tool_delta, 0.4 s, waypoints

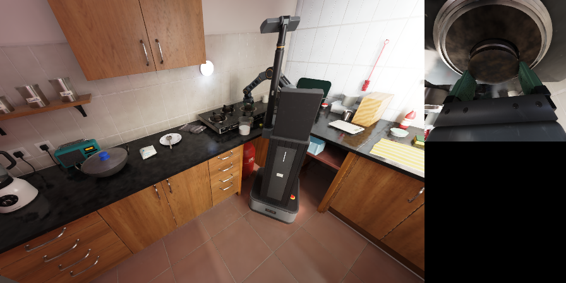R 367 616 1606, 19 96 21, -72 -1 69, 83. Base. Camera 1583, -4 55 83, 100 7 0

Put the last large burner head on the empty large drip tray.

R503501502500500500511 B500500500
